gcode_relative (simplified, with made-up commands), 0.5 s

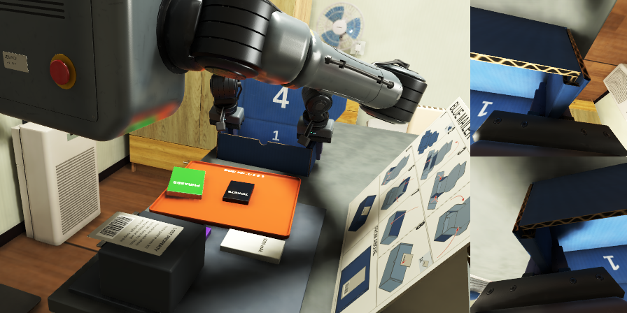R 634 -245 962, 43 2 -90, -14 99 -4, 16. L 598 19 954, 40 6 -92, -13 99 1, 15. Base. Camera -491 -507 1403, 84 39 -38, 44 -89 7

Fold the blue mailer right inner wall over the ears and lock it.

T1 G91 G1 X0.2 Y-0.9 Z-9.7 A0.1 B0.2 C-0.3 S10.3
T2 G91 G1 X0.0 Y0.0 Z0.0 A0.0 B0.0 C0.0 S9.5
